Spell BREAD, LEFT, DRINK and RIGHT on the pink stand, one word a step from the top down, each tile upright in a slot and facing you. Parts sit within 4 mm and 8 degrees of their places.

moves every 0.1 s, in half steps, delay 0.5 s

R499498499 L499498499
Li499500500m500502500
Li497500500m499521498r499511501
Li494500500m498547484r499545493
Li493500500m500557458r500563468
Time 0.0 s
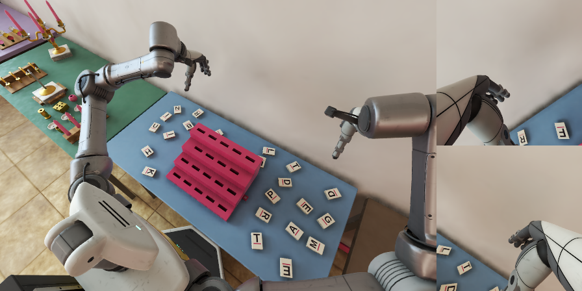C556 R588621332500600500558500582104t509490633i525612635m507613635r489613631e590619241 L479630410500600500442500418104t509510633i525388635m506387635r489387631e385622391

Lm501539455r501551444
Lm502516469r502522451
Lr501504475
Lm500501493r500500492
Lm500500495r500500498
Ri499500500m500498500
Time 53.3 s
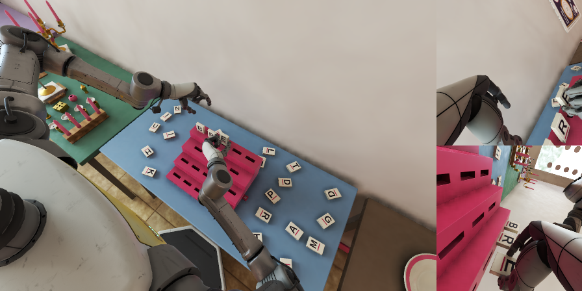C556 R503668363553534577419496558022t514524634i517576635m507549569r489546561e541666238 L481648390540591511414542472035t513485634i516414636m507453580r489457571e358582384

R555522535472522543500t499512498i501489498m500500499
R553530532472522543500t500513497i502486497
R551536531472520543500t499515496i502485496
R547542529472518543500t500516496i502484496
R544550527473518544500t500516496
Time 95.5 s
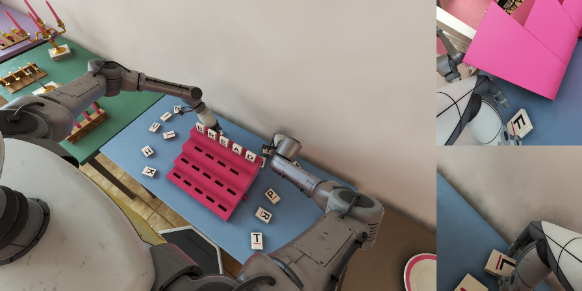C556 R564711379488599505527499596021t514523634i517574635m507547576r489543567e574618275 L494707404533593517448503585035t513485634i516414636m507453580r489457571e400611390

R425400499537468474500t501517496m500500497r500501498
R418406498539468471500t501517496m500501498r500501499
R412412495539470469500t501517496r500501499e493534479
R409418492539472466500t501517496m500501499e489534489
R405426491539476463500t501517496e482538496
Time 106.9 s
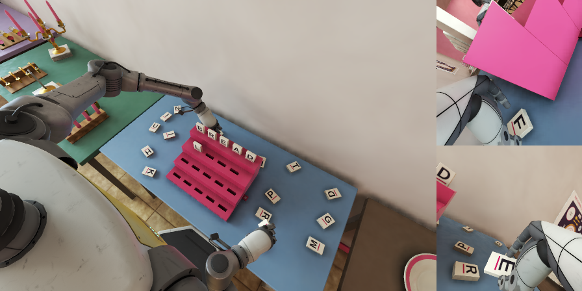C556 R541692284550579534569439539021t514524634i516574635m507548568r489547560e549651186 L494707404533593517448503585035t513485634i516414636m507453580r489457571e401611390

R441456574481460462500t501517496e520504579
R441460574481460462500t501517496e522498580
R440466572480460463500t501517496e522492583
R441474571480460463500t501517496e522488583
R441480571480460463500t500517496e522484583
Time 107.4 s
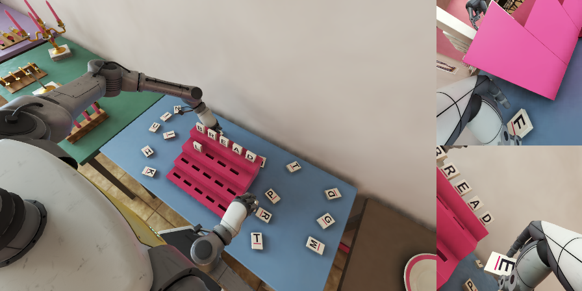C556 R525676306565562544521430568021t514524634i516574635m507548568r489547560e552658210 L494707404533593517448503585035t513485634i516414636m507453580r489457571e401611390

R441488571477460463500t500517496e520480585
R442496570477460463500t500517496e520474588
R442502570477458463500t500517496e517470590
R442512570476458465500t500517496e516466592
R442520570476460468500t500517496e512462593
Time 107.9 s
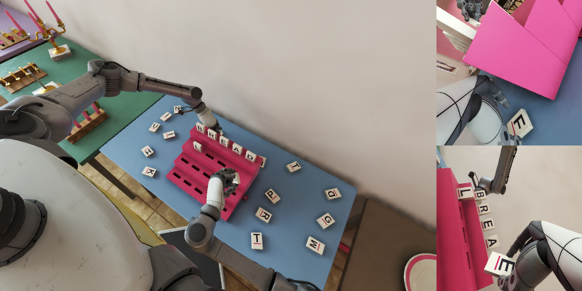C556 R511668324568548556477442578021t514524634i516574635m507548568r489547560e555657227 L494707404533593517448503585035t513485634i516414636m507453580r489457571e401611390

R449530565479464470500t500517496e506460588
R458536557480468475500t500517496
R473532538486478483500t500517496
R487524521491488492500t500517496
R497514509496494499500t500517496
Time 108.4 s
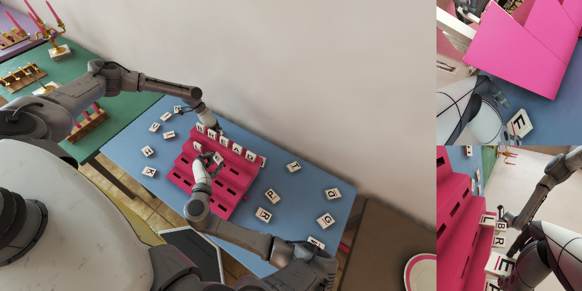C556 R495669344561538570435473571021t514524634i516574635m507548568r489547560e559652251 L494707404533593517448503585035t513485634i516414636m507453580r489457571e401611390

Rt500517496
Rt500517496
Rt500517496
R500498497t500517496
Rt500517496
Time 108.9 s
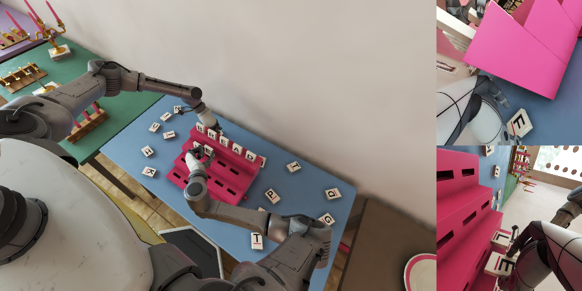C556 R487676356553536577419495558021t514524634i516574635m507548568r489547560e558645267 L493707404533593517448503585035t513485634i516414636m507453580r489457571e401611390

R501498496t500517496
Rt500517496
R500498494t500517496
Rt500517496
R500498497t500517496
Rt500517496
R501502499t500517496
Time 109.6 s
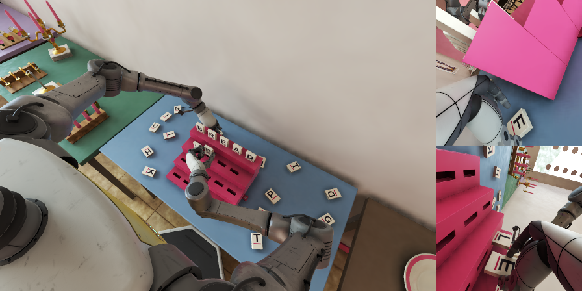C556 R487676355552537577419494558021t514524634i516574635m507548568r489547560e559645267 L493707404533593517448503585035t513485634i516414636m507453580r489457571e401611390

R500510497t500517496
R500514497t500517496
R500514497t500517496
R500514497t500517496
R500518497t500517496
R500514497t500517496
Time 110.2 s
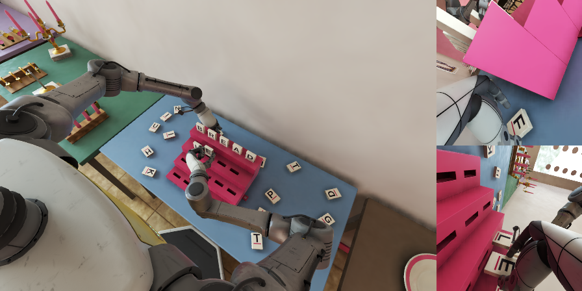C556 R487677355552537577419494558021t514524634i516574635m507548568r489547560e559645266 L493707404533593517448503585035t513485634i516414636m507453580r489457571e401611390

Rt500517496
R500500497t500517496
Rt500517496e504494507
Rt500517496
Rt500517496
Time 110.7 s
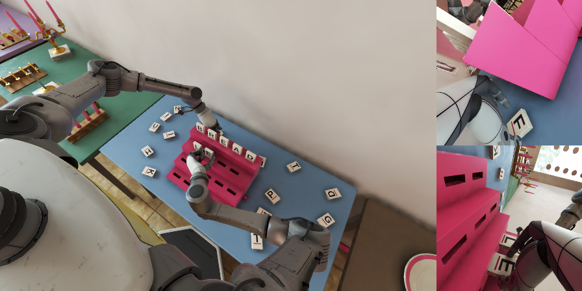C556 R487682355552537577419494558021t514524634i516574635m507548568r489547560e557647265 L493707404533593517448503585035t513485634i516414636m507453580r489457571e401611390

Rt500517496
Rt500509498i501491498 L500506497t500498500i500504500
R500500497t500499500i500499500 L501522499501500499500t501494500i500507500
R500502497i500501500 L501528499t501491500i500510500
L500522497t501490500i500506500
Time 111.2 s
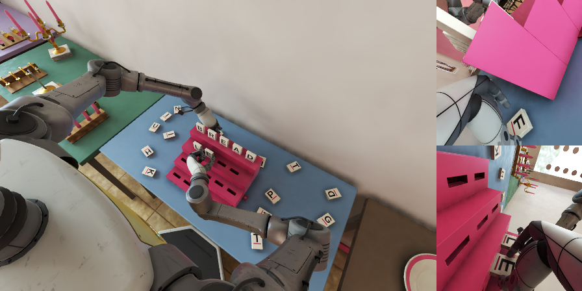C556 R487682355552537577419494558021t514524634i516574635m507548568r489547560e558647265 L493707404533593517448503585035t513485634i516414636m507453580r489457571e401611390

Rt500500499i500501500 L499508499t501492500i500506500
R496498493t500499500i500501500 Lt500498499i501507499m500500499
R491496486t499495500i500505500m500500501 Lt500492498i502514497m500500497r500499497
R487494479t499493501i500509500m500499506r500498505 L500502497t501485496i503519495m500500496r500500497
R493486468501498501500t499494500i500509500r500499505 L500498497t501484496i502517495m500500496r500500497
R508474458t499498500i500505500m500500507r500499506 L500490497t501483496i502518495m500500497r500500497
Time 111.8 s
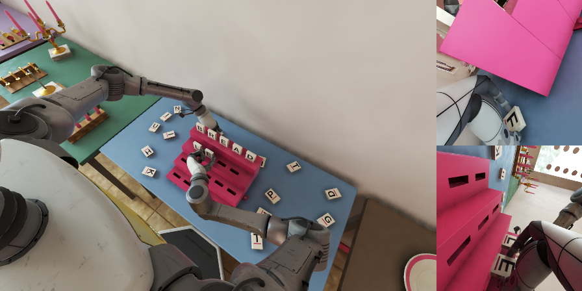C556 R487683355552537577419494558024t514522634i516576636m507548568r489547560e557647265 L494712405534593517448503585022t514477634i516422636m507453580r489457571e402615388

R538458447501494504500m499500506r500499505e558462459 L500480500500498500500t501485497i501515497m500500497r500500497
R569444439503488508500m499500505r500498505e592430436 L501466501t501490498i501509498m500500497r500499497
R593434443503484514500m500500503e610398417 L506442511500490497500t501492499i501508499m500500497r500499497e487464516
R604430454500482517500e608378407 L513412530500480492500t501492499m500500497r500499497e477448517
R607432474496482521500m500500501e594364408 L521394541498468484500t501492499m500499497e470444519
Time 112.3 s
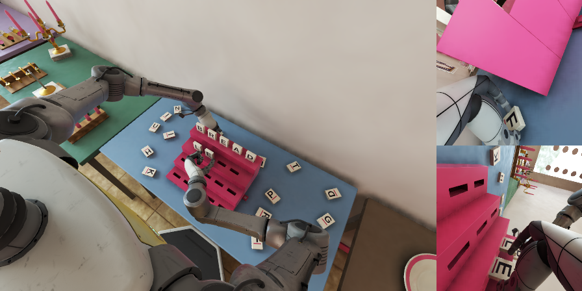C556 R485681351551537577418494557035t513515634i516585636m507547573r489545564e557648263 L494712405534593517448503585021t514477634i517426635m507453576r489457568e402615388

R610440494490484524500 L533390541494460477500t501491499r500499498e469452511
R613454513480488526500r500500501 L545396528490456470500t501489498i501510497m500499498e477462509
R616470530473494527500 L557406508487456465500t501488498i501512497r500499499
R616492542466504528500 L565416483483458460500t501486498i501513497m500499499r500499499
R616512547461512529500 L569426456480462458500t501484497i502515497
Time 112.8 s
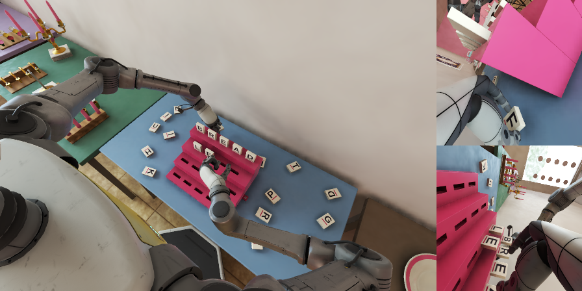C556 R505666337537542583413484547036t513515634i516586636m507547580r489544571e584622241 L496697410535591521439505579022t514477634i516426636m507453571r489455563e396604392

R613528550459518527500 L569434433477466458500t502482496i503516496
R609542549458522526500 L565442415474470455500t502483496i503517495
R603556543458526523500 L557446405471472455500t501485497i502516496e506560489
R599562539459528521500 L549450399469474455500t501486497i502515496
R595570532461530520500 L542452398467474456500t501484497i502515496
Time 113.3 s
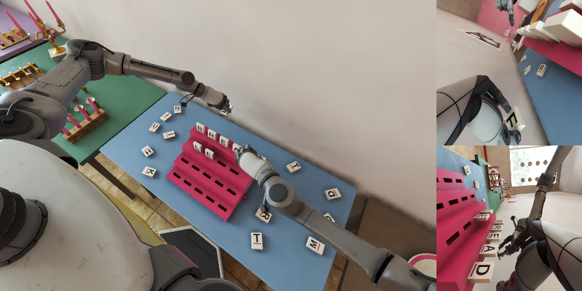C556 R531659342521563575415474546035t513515634i516586636m506547580r489544572e591603229 L508675413549583527420530552022t514477634i516426635m507452568r489454561e392596393

R593578525463530520500 L536452398467476456500t501484497
R592584521465530519500 L528454404464476456500t501483497i502516496
R586590515466528517500 L519456409463476458500t501483496
R578588512472526514500 L509460417463474458500t501484497
R565584505479520510500 L500462426463472461500t501485497i502515496
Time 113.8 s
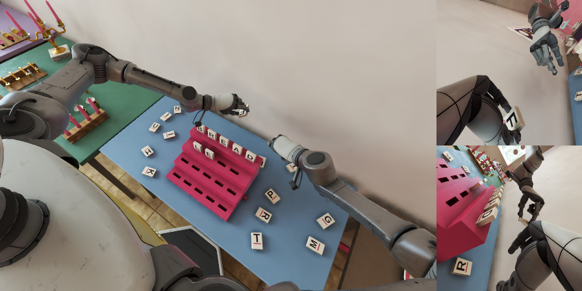C556 R562675354513592538435479573035t513515634i516586636m506547580r489544572e592594245 L527657390572565525431571514022t514477634i516426636m507451568r489453560e395606391

R545570500486514506500 L493466436462472462500t501485497
R523550497492508500500 L486472444462472462500t501485497i502514496
R506530497 L480478452463470463500t501485497
R499512499 L476484459462468465500t501485497
L470494465460468466500t502483496i502516496
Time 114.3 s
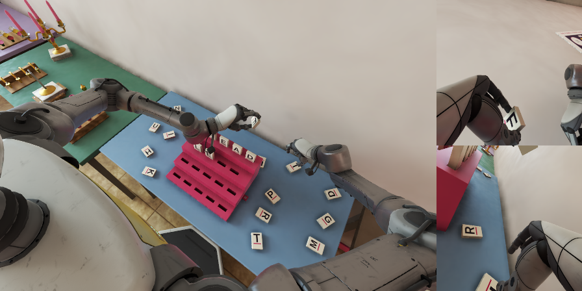C556 R583695358502600509457492590035t513515634i516586636m506547580r489544572e588600259 L533646369586545525459589478022t514477634i516426636m507451568r489453560e398627382

R496498499500500500500 L466502472460466469500t502482496i502517496
L460512478459466471500t501482496
L457520480460464472500t502482496
L455530483460464472500t502484496
R499498499 L453538485460462475500t501484497i502516496
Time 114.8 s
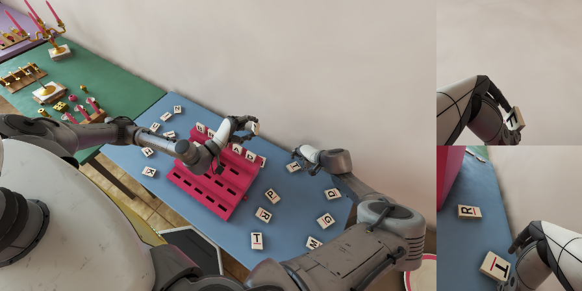C556 R590707358499600502463498593035t513515634i516586636m506547580r489544572e583609265 L529638355589526537502579439022t514477634i516426635m507451568r489453560e404658355

L450550485459460476500t501485497e515530394
L450558485460460478500t501485497
L450570482460460480500t501485497i502515496
L450582482460458483500t501485497
L455588480463460486500t501485497
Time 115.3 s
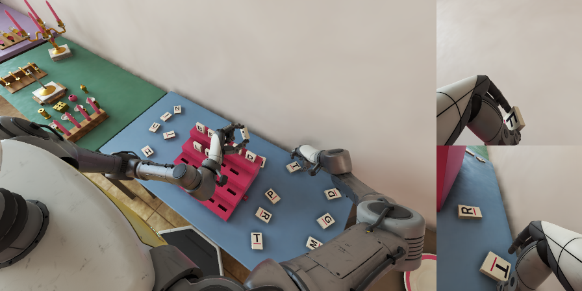C556 R590707358499600502463498593035t513515634i516586636m506547580r489544572e583609266 L518643351581521554541547422022t514476634i516426636m507451568r489453560e407673326

L463590483466464489500t501484497e517502443
L474576489476472493500t501484497i503516496e517500480
L486550497486484497500t501484496e513498504
L494526500t501484496e507498510
Lt501484497
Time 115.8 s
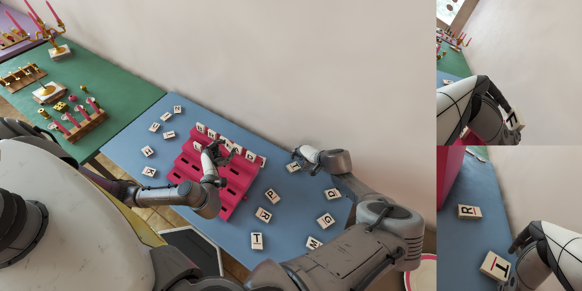C556 R590707358499600502463498593035t513515634i516586636m506547580r489544572e583609266 L505661348563530572573509432022t514477634i516426635m507451568r489453560e409677300

L497500500t501488498i501512497
Lt500492499i500508498
Lt501492499
Lt501491499
Lt501491499
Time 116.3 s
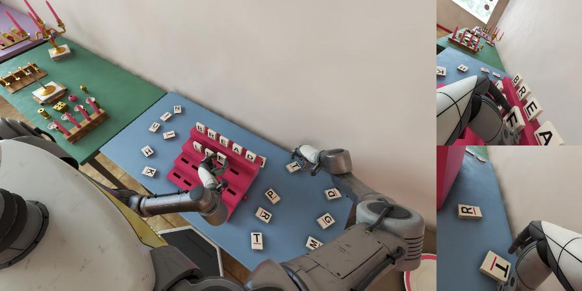C556 R590707358499600502463498593035t513515634i516586636m506547580r489544572e583609266 L500676346552538577583496445022t514477634i517426636m507451568r489453560e411677299

R496498501 L497498500
hold
R496496501
L499498501
hold
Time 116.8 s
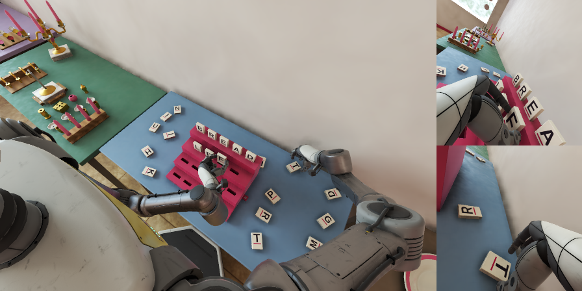C556 R590707358499600502463498593035t513515634i516586636m506547580r489544572e583609266 L500676346552538576583497445023t514477634i516426635m507451568r489453560e411677299

L497500500
L496506499503500500500e497502494
L496512499503502500500e493502487
L496514499e494502489
L496514499
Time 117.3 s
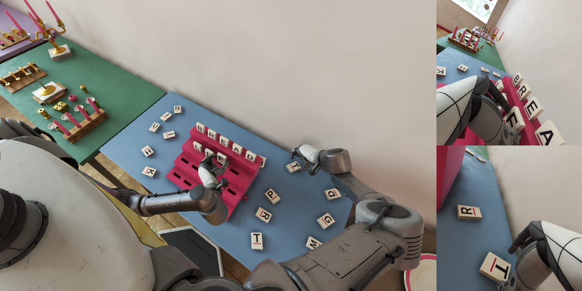C556 R590707358499600502463498593035t513515634i516586636m506547580r489544572e582609266 L500676346552538576583497445023t514477634i516426635m507451568r489453560e411677299

L497516500
L497516500t500491498m500500501r500500501
L497510500
hold
Lt500491499
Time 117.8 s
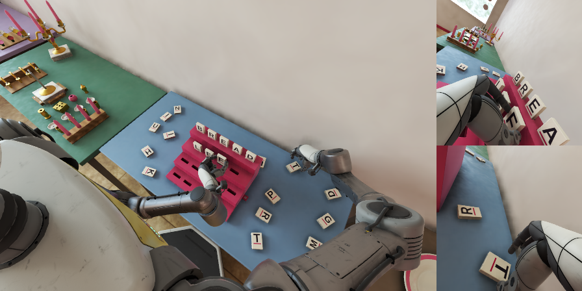C556 R590707358499600502463498593035t513515634i516586636m506547580r489544572e582609266 L500679346553537576583497444023t514477634i516426635m507451568r489453560e410677297

Lt500491499
R496500499i500498500 L497500500t500493499i501506499
R494514497t500504500i500494500 L497502500t500498500i500502500
R493526496t501507500i500491500 L497504500t500500499i500499500
R494526497t502510500i500490500 Lt500501500
R496514499t502510500i500494500 Li500499500
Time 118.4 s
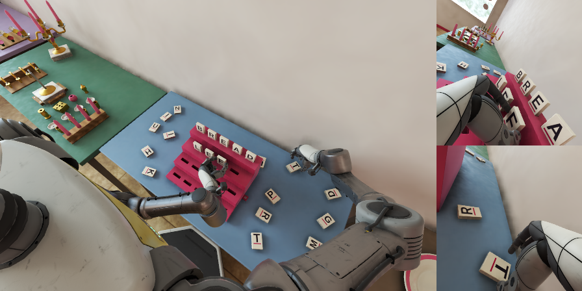C556 R590707358499600502463498593035t513515634i516586636m506547580r489544572e582609266 L500682346553537576583497444023t514477634i516426635m507451569r489453561e409677296

R497504500t500499500i500497499 L496498496t500501500i500499500
Rt500504499i501491498m500500499r500500498 L491498492t500503500i500497500
Rt500511497i502484496m500500496r500500497 L487496485t499506500i500492500m500501503r500501503
Rt501515497i502483496r500500497 L480492477t499507500i500490500m500502507r500502506
R497492497t501516497m500500497r500500497 L472478472506504500500t499504500m500501508r500502507
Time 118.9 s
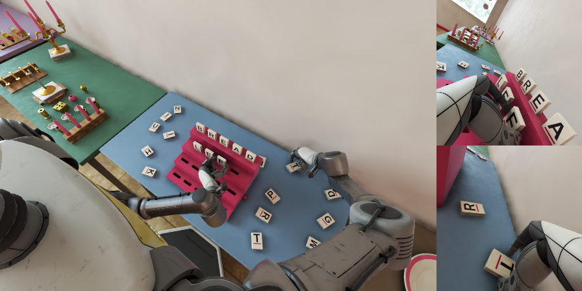C556 R589712358499600502463498593025t514522634i516578636m507547580r489544572e581613266 L500682346553537576583497444025t514479634i516424636m507451569r489453561e409677296

R496486499t501517496i502484496m500500497r500500497 L467466476516508501500t500501500i501497500m499500506r500501505e460502486
R494478500501500499500t501518496m500500497r500500497 L465458499531516503500t500499500m499500504r500501504e442500502
R492472500503498497500t501517496m500500497r500501497 L465456524545524503500
R480458497510494496500t501517497m500500497r500501497 L468458544551528503500m500500502
R469446495516490493500t501517497m500500497r500501497 L471462555551530503500
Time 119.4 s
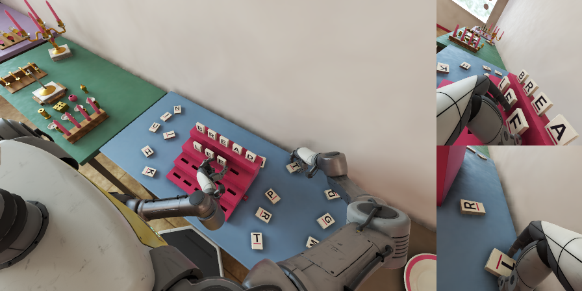C556 R589712358499600502463498593021t514523634i517574635m507547577r489544569e580614267 L498682343553537576583497444034t513485634i515416636m507453572r489455564e407677294

R462440490521486490500t501517497m500500497r500501497 L473464558551532503500
R457438486525486489500t501517496m500501497 L473466558550532504500
R453436482528486486500t501517496r500501498 L472468560548534505500
R450434482528486486500t501517496r500501499 L472468560547536507500e430438622
R450436479530486484500t501517496i502483496 L471470558544538510500e433426619
